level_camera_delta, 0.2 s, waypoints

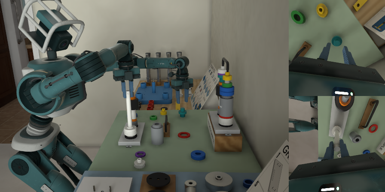R -90 375 1252, 0 100 1, 95 0 30, 19. L 181 504 1524, 0 100 0, 91 0 42, 40. Base. Camera 596, -1 29 96, 100 5 0

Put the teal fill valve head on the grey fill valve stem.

R500499497500560501481 L500500500 B500500500
